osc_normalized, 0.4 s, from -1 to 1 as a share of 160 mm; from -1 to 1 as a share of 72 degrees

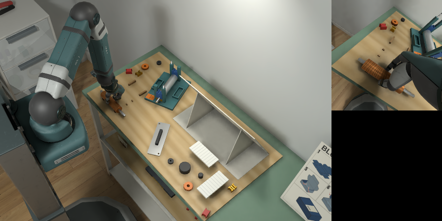R 375 266 35, -39 14 -91, 92 10 -38, 15, tips 15 26 124, 15 70 125, 7 44 66. Base. Camera -35 -896 1467, 32 53 -78, 84 -55 -2

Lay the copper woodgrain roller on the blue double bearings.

[0.009, -0.001, 0.183, 0.000, 0.000, -0.003, 0.98, 0.000, 0.000, 0.000, 0.000, 0.000, 0.000, 0.000, 0.007, -0.015, 0.000, 0.000, 0.000]
